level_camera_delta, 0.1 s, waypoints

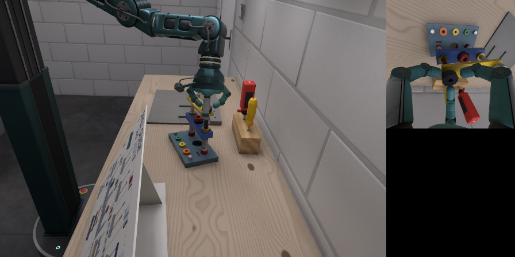R 58 363 739, 3 95 30, 11 -30 95, 40, tips 0 -28 137, 25 14 137, -24 14 136. Base. Camera 547, 2 51 86, 100 -4 0

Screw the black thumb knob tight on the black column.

R500500500500467499499t500499500i500500500m500500500 B500500500
